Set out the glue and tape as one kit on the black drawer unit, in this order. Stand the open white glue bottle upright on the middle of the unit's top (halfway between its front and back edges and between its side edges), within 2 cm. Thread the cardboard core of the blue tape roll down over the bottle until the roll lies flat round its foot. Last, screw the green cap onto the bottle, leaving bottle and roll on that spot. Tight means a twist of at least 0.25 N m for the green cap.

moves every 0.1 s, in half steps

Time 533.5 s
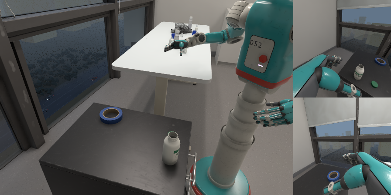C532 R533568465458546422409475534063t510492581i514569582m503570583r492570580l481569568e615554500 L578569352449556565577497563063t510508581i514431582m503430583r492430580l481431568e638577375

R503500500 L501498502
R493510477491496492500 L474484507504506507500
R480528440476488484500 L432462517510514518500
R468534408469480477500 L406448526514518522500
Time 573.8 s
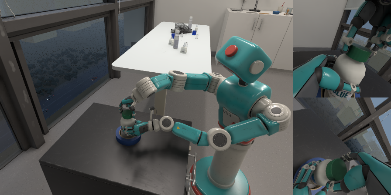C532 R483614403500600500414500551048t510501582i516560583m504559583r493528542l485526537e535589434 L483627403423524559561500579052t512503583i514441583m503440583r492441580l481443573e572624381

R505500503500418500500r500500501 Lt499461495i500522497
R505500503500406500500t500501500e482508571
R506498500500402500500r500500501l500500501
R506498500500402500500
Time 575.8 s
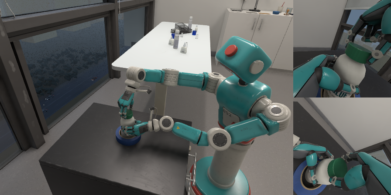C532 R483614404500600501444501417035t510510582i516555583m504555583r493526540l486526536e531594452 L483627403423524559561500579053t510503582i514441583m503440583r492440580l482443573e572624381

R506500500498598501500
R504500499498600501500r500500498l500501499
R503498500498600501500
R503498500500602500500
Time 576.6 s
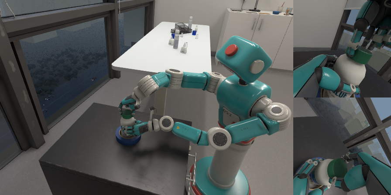C532 R483614404500600500409500542035t510509582i516554583m504554583r494526538l486527535e533590437 L483627403423524559561500579053t510503582i514441583m503440583r492440580l482443573e572623382

R505498503500536500500t500502500i500499500m500499500l500501500
Rt500499500i500503500m500502500l500500501
Rt500497500i500505500m500504500l500500501
R505500503500500500500t501492499i500509500m500508500r500500501
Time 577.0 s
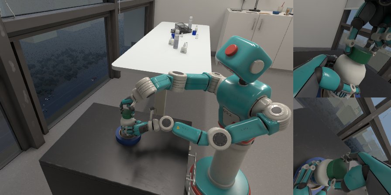C532 R483614404500600500417500556041t510505582i516557583m504556583r494526538l485527535e535589432 L483627403423524559561500579053t510503582i514441583m503440583r492440580l482443573e572623382

R507500502i500504500m500505500l500500501
Rt500497500i499500500m500501500r500500503l500500502 Ll499501500
Rt500501501l501499503
R504500502500484500500t500503501i500498500r500500502
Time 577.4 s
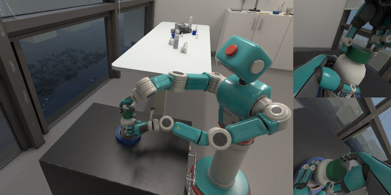C532 R483614404500600500417500556050t510500582i515560583m504560583r494526540l486526537e535589432 L483627403423524559561500579053t510503582i514441583m503440583r492440580l481443573e572624382

R504500502500448500500r500500501l501499502e481500554
R507500502500420500500r500500501l500500501 Le496500501
R507500502500406500500r500500501l500500501
R506498500500400500500r500500501
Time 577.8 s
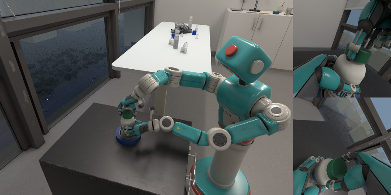C532 R483615404500600500400500509047t510502582i516559583m504559583r494526542l486526539e532591446 L483627403423524559561500579053t511503582i514441583m503440583r492441580l481443573e572624381

R506498500500400500500r500500501e495510552
R504498499500400500500r500500501
R503498500500400500500
R504498502500402500500
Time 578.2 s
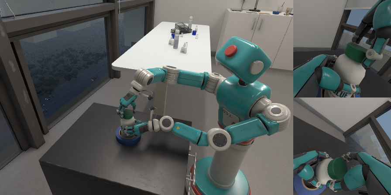C532 R483614404500600500420500440047t510502582i516559583m504559583r494526543l486526539e531593454 L483627403423524559561500579053t511503582i514441583m503440583r492441580l481443573e572624381

R506498500500406500500
R506498500501414502500t500503500i500497500m500495500
R506500500500444503500i500496500
R507500499498476501500t500503500m500495500
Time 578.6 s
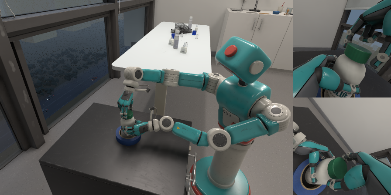C532 R483614404500600500465500406043t510504582i516558583m504557583r494526543l486526539e531593448 L483627403423524559561500579053t511503582i514441583m503440583r492441580l481443573e572624381

Rt500503500i500501500m501501500
Rt500503500
Rt500503500 Lt499462496
Rt500503500
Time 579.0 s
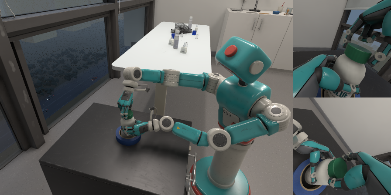C532 R483614404500600499467499405040t510507582i516558583m505558583r494526543l486526539e531593447 L483627403423524559561500579053t510503582i514441583m503440583r492441580l481443573e572624381

Rt500503500i500501500
Rt500504500
Rt500512498i499494500m499493499
Rt502526493i499486499m499486497r500500499l500500498
R507500502t504536484i498480497m499480494r500500498 Lr500507500l501500500
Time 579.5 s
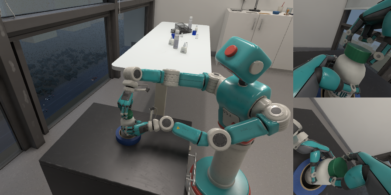C532 R483614404500600500467500405036t510510582i516557583m504556583r494526543l486526539e531593447 L483627403423524559561500579052t511503582i514441583m503440583r492441580l481443573e572624381

R507498502501504502500l501500498
R506498500501536502500t504537482i498479495m500479493r500500498l501500498
R506498500500572500500i499478495m500478493r500500498
R506500500500592500500l500500498
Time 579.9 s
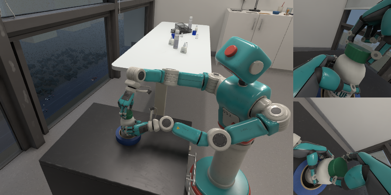C532 R483614404500600500445500417034t509511582i516556583m504556583r494526540l486526536e531594453 L483627403423524559561500579052t510503582i514441583m503440583r492441580l482442573e572624381

R506500500500600500500i498479496r500500498e502486509
R504498499498602501500
R503498500498602501500t507537481i497480496m500479493l500501499
R503498500497600500500
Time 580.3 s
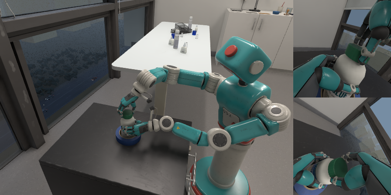C532 R483615404500600501403500474034t508511582i516556583m504555583r494526539l486526535e531591452 L483627403423524559561500579053t510503582i514441583m503440583r492440580l482442572e572624381

R501498502497600500500
R503498500500598500500
R504498502500592500500
R505498503500570500500 Lt498462496l499502500
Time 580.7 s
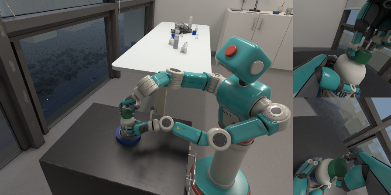C532 R483615404500600500410500543034t509510582i516555583m504555583r494526538l486527534e534589437 L483627403423524559561500579053t510503582i514441583m503440583r492440580l482442572e572624381

R505498503500534500500
Rt507538481r500501499l500501499
hold
Ll500503501
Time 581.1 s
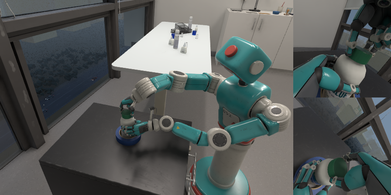C532 R483615404501600500418500557034t509510582i516555583m504555583r494527538l486527534e536589432 L483627403423524559561500579053t510503582i514441583m503440583r492440580l481443572e572624381

Rt505531489i498485498m500485496
Rt501511498i499495500m500495499
Rt499499500i500501500m500501500
Rt499497500i500503500m500503500
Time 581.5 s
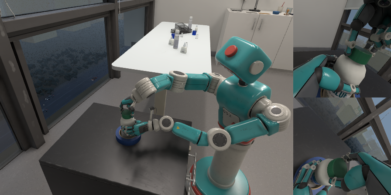C532 R483615404500600500417500556037t509508582i515555583m504555583r494527537l486528534e536589432 L483627403423524559561500579053t510503582i514441583m503440583r492440580l481443573e572624381

Rt500497499i500506500m500506500
Rt500491499i500508500m500509500r500499502l500500501
Rt501492499i500503500m500503500r500500504l500499503
Rt501496500i500498500m500499500r500500503
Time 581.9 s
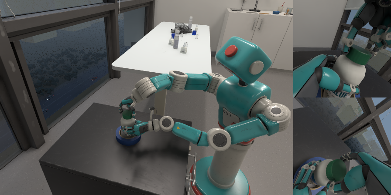C532 R483614404500600500417500556053t509499581i515563583m504562583r494526539l486527535e536589432 L483627403423524559561500579052t510503582i514441583m503440583r492440580l481443573e572624381

Rt501502501r500500502l500499504
Rt500504501r500500503
R507500502501494502500l500499502
R507500502500462503500
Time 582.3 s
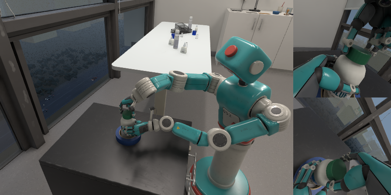C532 R483614404500600500416500555048t510501582i515559583m504560583r494526543l486526539e535589432 L483627403423524559561500579052t510503582i514441583m503440583r492440580l481443573e572624381

R505500503500428500500e475506575
R505500503500410500500
R506498500500404500500
R504498499500402500500
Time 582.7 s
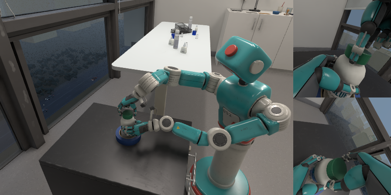C532 R483615404500600500400500498047t510502582i515559583m504560583r494526543l486526539e531591449 L483627403423524559561500579052t509503582i514441583m503440583r492440580l481443573e572624381

R504498499500402500500e497512540 Lt500462496l500502500
R506500500500402500500
R504498502500402500500
R503498500500402500500
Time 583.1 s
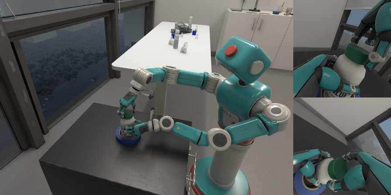C532 R483615404500600500426500433047t510502582i515559583m504560583r494526543l486526539e531593455 L483627403423524559561500579052t510503582i514441583m503440583r492440580l481443572e572624381

R504498499501406502500t500503500i500496500m500495500
R507500499501436502500t500504500
R508500501500472500500i500496500m500495500
R507500502t500504500i500501500m500500499
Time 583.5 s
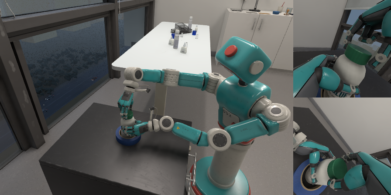C532 R483615404500600499464500407041t510505582i515556583m504556583r494526543l486526539e531593449 L483627403423524559561500579053t509503582i514441583m503440583r492440580l481443572e572624381

hold
Rt500504500 Lt501462497l501503501
hold
Rt500499500i500501500
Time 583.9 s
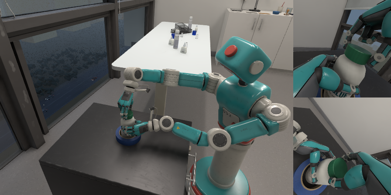C532 R483615404500600500464500407039t510508582i515558583m504557582r494526543l486526539e531593449 L483627403423524559561500579053t510503582i514441583m503440583r492441580l481443572e572624381

Rt501513498i500494500m500493500
Rt502527492i499486498m500485497r500500498l501500499
R506498500500506503500t504537484i499480497m500480495l501500498 Ll500502500
R506498500501540502500m500481494
R506500500500582500500t504537483i498478496m500478493r500500498l500500498
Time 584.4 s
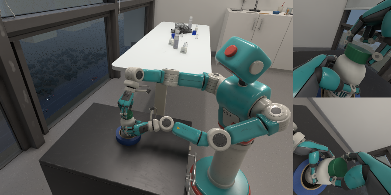C532 R483615404500600500454500411035t510511582i517556583m504556582r494526542l486526537e531594451 L483627403423524559561500579053t510503582i514441583m503440583r492441580l481443572e572624381

R507500499500604500500e501490523
R505500496498612501500i497479495r499500498l500500498
R503498495498614501500
R502498493498612501500t511537482r500500498
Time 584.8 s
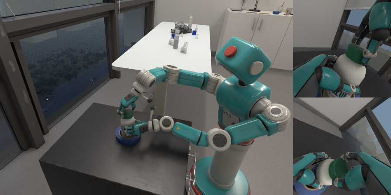C532 R483615403500600501405500470033t502511581i518553583m506556582r493526539l486526535e531591452 L483627403423524559561500579053t510504582i514441583m503440583r492441580l481443572e572625381

R500498497498580501500t516537482i495482496l500501499 L504498499500498500500
R503498500498536501500t520537481m497477492
hold
hold
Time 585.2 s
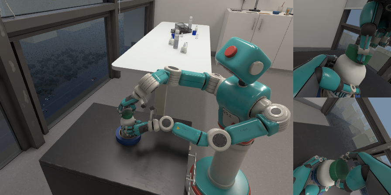C532 R483615403499600500400499504032t498512580i518553583m507556582r494526538l486527534e532590446 L483627403423524559561500579053t510504582i514441583m503440583r492441580l481443572e572624381

hold
hold
Rt522537481i495481495m496476491r500501499l500501499
R506498500
hold
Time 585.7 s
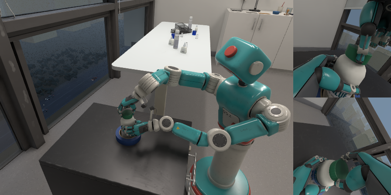C532 R483615403499600500400499504032t499511581i517553583m507555582r494527537l486527534e532590447 L483627403423524560561500579053t510504582i514441583m503440583r492441580l481443572e572624381

hold
R503496500500518500500
R503496500500532500500
R504498499500526500500
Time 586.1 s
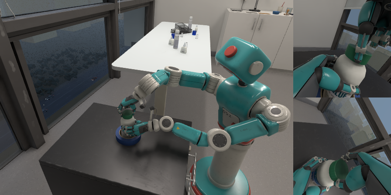C532 R483615403499600500401500514033t499511581i516553583m506555582r494527537l486528533e532590444 L483627403423524560561500579053t510504582i514441583m503440583r492441580l481443572e572624381

hold
hold
R503498503500538500500
R501498502500570500500
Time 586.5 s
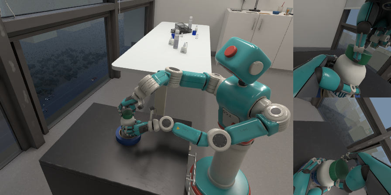C532 R483615403500600499404500527032t498511580i516553583m507555582r494527537l486528533e533590441 L483627403424524560562500579053t510504582i514441583m503440583r492441580l481443572e572624381

R503498500502560499500
R505498503502528499500
Lm499511498r501506500l500503501
R508498503500504500500 Lt502462497m499510499l500501500
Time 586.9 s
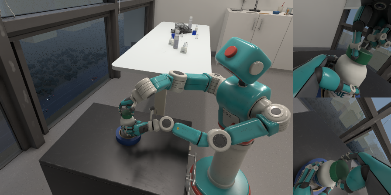C532 R482615403500600500413500550031t496512580i516552583m507555582r494527537l486528533e535589432 L483627403424524560562500579052t509504582i514441583m503441583r492441581l481445573e572624381

hold
hold
Rt517525494i498489498m496484496r500501500
R508498503t503504500i499498500m499497500r500501500
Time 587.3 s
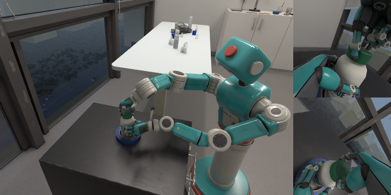C532 R482615402500600500413500550032t495512580i517552583m507556583r494528537l486528533e535589432 L483627403424524560562500579052t509504582i514441583m502441583r492441581l481445572e572624381

Rt500498500i500502500m500501500r500499500
Rt501496500i499504500m501503500r500499500
Rt504489500i499508500m500507500r500499501l500500501
Rt511482501i499513500m499515500l500498502 Lt503462496l500499500
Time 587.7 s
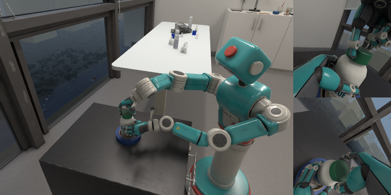C532 R482615403500600500414500551045t496504580i516559583m508561583r494527538l486527534e535589432 L483627403423524559561500580052t509504582i514441583m502441583r492441581l481445572e572625381

Rt511488502i499512500m497511500r500500503l500499503
Rt510496502i500503500m497502500l501499502
Rt506502501i500497500m498494500l500500503 Lt501477501i500513499m500506499r500503500
Ri500496500r499500504l500500503 Lt499496501i500502500m500501500r500501500
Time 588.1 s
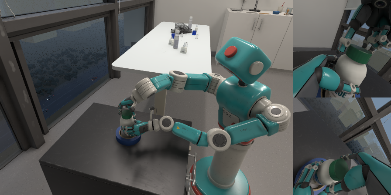C532 R482615403500600500414500551057t508497582i516563584m505565583r494527540l486526537e535589432 L483627403423524559560500580053t511504582i514440583m502440583r492441581l481444572e572625381

Rt502502500i500501499 Lt499502499i500499500m500498500r500498500l500499500
Ri500503498r500499502 Lt499502499i500497500m500496500r500496500l500498500
Ri500503498r500500501 Li500492500m500490500r500490500l500494499
Rt501500500i500503498 Lt500501500i500492499r500491500l500490496
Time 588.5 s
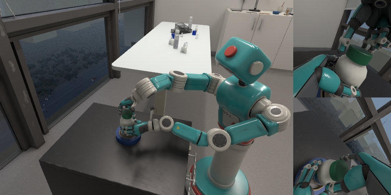C532 R482615403500600500414500551054t509498582i515562584m505564583r493526544l486526539e535589432 L483627403423524559560500580063t509507581i514433583m502433583r492434581l481439572e572625381

Ri500503498 Ll500491496
hold
Lt501500500
Li500497499l500498499
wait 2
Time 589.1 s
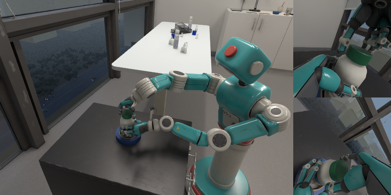C532 R482615403500600500414500551054t510498582i515562584m505564583r493527544l486526539e535589432 L483627403423524559560500580063t510508581i514432583m502430583r492430581l481431567e572625381

hold
hold
R508500503
hold
hold
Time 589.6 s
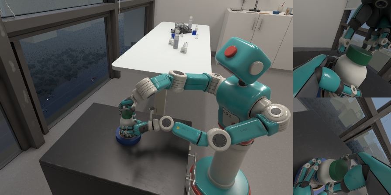C532 R483615403500600500414500551054t510498582i515562584m505564583r493527544l486526539e535589433 L483627403423524559560500580063t510508581i514432582m502430583r492430581l481431567e572625381

hold
R508474503 L518492487e507502478
R508452506501498502500 L534486475e516508452
R509456511501484507500 L545480469e520508438
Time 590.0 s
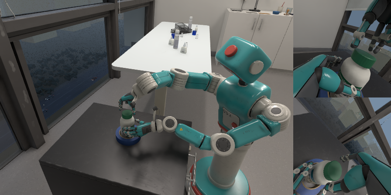C532 R483609403499600500413499550054t510498582i515562584m505564583r493527544l486526539e536586432 L487625399422524558560500580063t510508581i514432582m502430583r492430581l481431567e574626376

R510474518501468513500 L547478469e520504438
R511482525500458516500 L551474467e526502438
R512482526499452517500 L558466460e533502437
R514482528500448518500 L554468464e529500448
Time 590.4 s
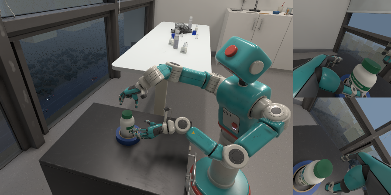C532 R484605408488599498403488520054t510498582i515562584m505564583r493527544l486526539e532586448 L498620392422524558560500580063t510508581i514432582m502430583r492430581l481431567e580627362

R514482528501446520500 L531480481
R514482528501446520500e506504574
R512482529501448520500
R512482529501448520500
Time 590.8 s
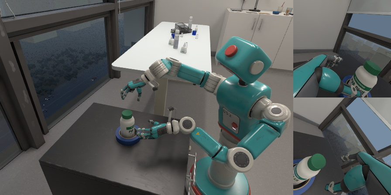C532 R486601414475596492405474482054t510498582i515562584m505564583r493527544l486526539e534587466 L500618390423524559560500580063t510508581i514432582m502430583r492430581l481431567e582626359

R511482528501446520500
R508484522500456516500
R505490512499478508500
hold
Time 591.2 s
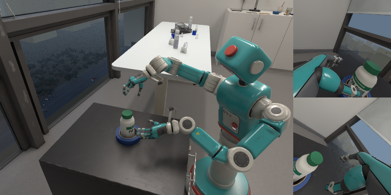C532 R487599418469594485416465459054t510498582i515562584m505564583r493527544l486526539e537590476 L500618390423524559560500580063t510508581i514432582m502430583r492430581l481431567e582627359

hold
hold
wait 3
R502498499 L500498500
hold
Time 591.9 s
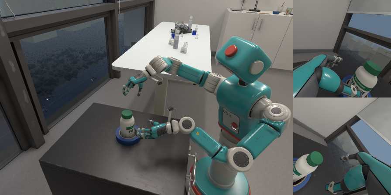C532 R487599418469594485415465460054t510498582i515562584m505564583r493527544l486526539e537590476 L499618390423524559560500580063t510508581i514432582m502430583r492430581l481431567e582626359

R503500497
hold
hold
R503498500
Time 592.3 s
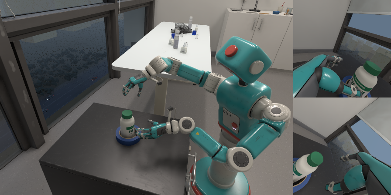C532 R487599417469594485415466460054t510498582i515562584m505564583r493527544l486526539e537590475 L499618390423524559560500580063t510508581i514432582m502430583r492430581l481431567e581626359

hold
hold
hold
hold
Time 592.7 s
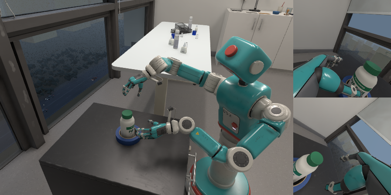C532 R487599417469594485415466460054t510498582i515562584m505564583r493527544l486526539e537590475 L499618390423524559560500580063t510508581i514432582m502430583r492430581l481431567e581626359

done
